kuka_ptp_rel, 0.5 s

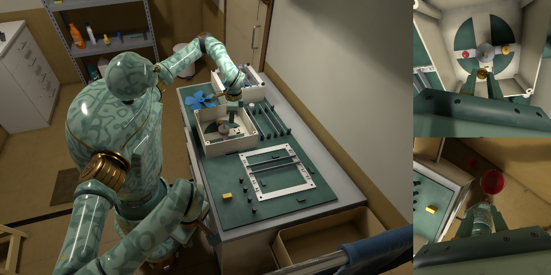R joints 136 77 -100 127 154 -128 121, 390 -339 996, 0 -1 -100, -41 -91 0, 38. L joints 130 49 -109 117 137 -102 99, 463 215 944, 0 2 -100, -4 100 2, 23. Torso joints 211. Base. Camera 487 -575 1659, -12 67 -73, 99 14 -4

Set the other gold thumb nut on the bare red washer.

L: PTP_REL {A1 -3.84, A2 -7.68, A3 -3.66, A4 1.02, A5 -8.28, A6 9.76, A7 20.10}
L: GRIP(18.3)
